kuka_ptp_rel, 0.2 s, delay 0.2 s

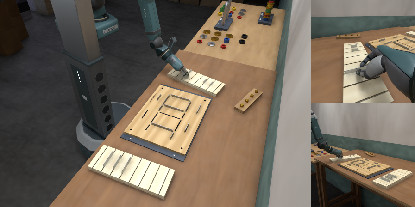R joints 84 52 114 -38 54, 162 -587 37, 53 -36 -77, -55 -83 1, 5, tips 15 32 124, 16 61 125, 6 44 74. Torso joints 708. Base. Camera -782 -1143 769, 58 48 -66, 64 -77 0

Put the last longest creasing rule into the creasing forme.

GRIP(0.0)
SET_thumb({thumb_x 0.0, thumb_y 3.1, thumb_z 0.1})
SET_index({index_x 1.0, index_y -2.6, index_z 0.1})
